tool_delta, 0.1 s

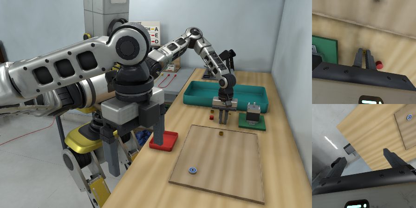R -42 270 363, 0 100 0, 66 0 75, 110. L 317 556 983, 0 100 0, -94 0 34, 11. Base. Camera 1369, -1 42 91, 100 3 0

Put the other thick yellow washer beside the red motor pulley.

R500500500 L500500500500500500540 B500500500
